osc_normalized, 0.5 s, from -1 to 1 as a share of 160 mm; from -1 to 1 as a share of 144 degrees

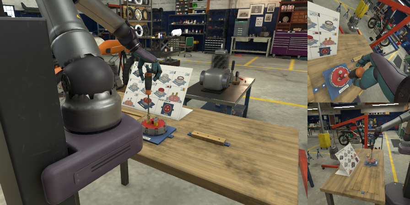R 493 185 265, -1 0 -100, 66 -75 -1, 38, tips 15 21 124, 23 73 125, 6 73 126, -10 40 66, -21 39 60. Base. Camera -222 -419 489, 73 59 -34, 63 -78 0

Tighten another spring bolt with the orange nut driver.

[-0.003, 0.009, -0.008, 0.002, 0.002, 0.289, 0.21, 0.000, 0.000, 0.000, 0.000, 0.000, 0.000, 0.000, 0.000, 0.000, 0.000, 0.000, 0.000, 0.000, 0.000, 0.000, 0.000, 0.000, 0.000]
